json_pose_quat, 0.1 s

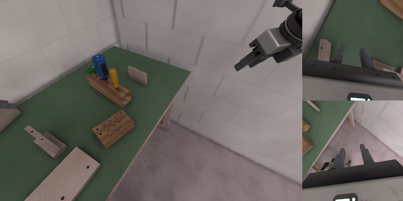R 457 -288 306, 38 13 -92, 33 -94 0, 42. L 433 579 130, 52 -19 -83, -32 -95 2, 42. Base. Head 0 50. Camera 117 1 537, 64 1 -77, 1 -100 0
{"right": {"position": [0.457, -0.288, 0.306], "rotation": [0.034, -0.965, -0.164, -0.202], "gripper": 0.042}, "left": {"position": [0.433, 0.579, 0.130], "rotation": [0.056, 0.944, -0.154, 0.285], "gripper": 0.042}, "base": [0.000, 0.000, 0.000], "head": [0.008, 0.872]}

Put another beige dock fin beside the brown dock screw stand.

{"left": {"position": [0.428, 0.634, 0.116], "rotation": [0.040, 0.952, -0.131, 0.273]}, "head": [0.010, 0.872]}
